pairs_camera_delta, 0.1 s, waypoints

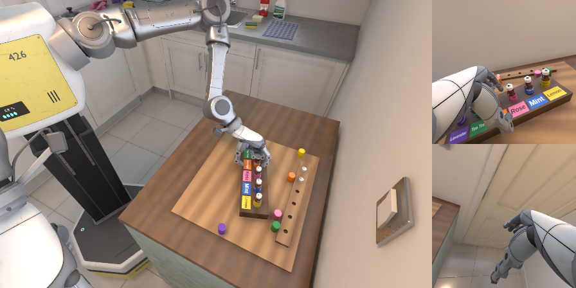R -194 197 326, 0 68 73, 64 56 -52, 104, tips 9 -10 133, 25 112 135, 7 113 135, -11 113 131. L 127 75 783, 7 89 46, -98 -1 17, 37, tips 13 -14 127, 16 -87 129, 6 -47 79, -11 -44 70. Base. Camera 699, 0 -68 -73

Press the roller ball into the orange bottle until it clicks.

R: position x=+3 y=+0 z=+0 rotation rx=-0.1 ry=-0.1 rz=+0.0 | L: position x=-2 y=+11 z=+13 rotation rx=-0.9 ry=-1.8 rz=+1.4 thumb thumb_x=-1 thumb_y=+0 thumb_z=+0 middle middle_x=+0 middle_y=-1 middle_z=+2 ring ring_x=+0 ring_y=+0 ring_z=+1 | base forward=+0 left=+0 turn_left=+0.0
